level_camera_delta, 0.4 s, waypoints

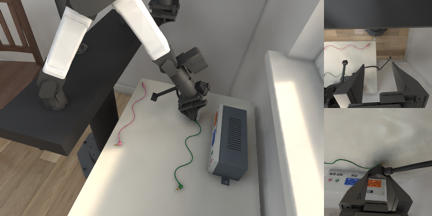R 141 557 489, 60 78 -18, 28 0 96, 46. L -23 352 731, -1 100 -1, 18 1 98, 75. Camera 1343, 4 74 67, 100 -5 0

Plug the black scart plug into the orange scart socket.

R510497495500499500490
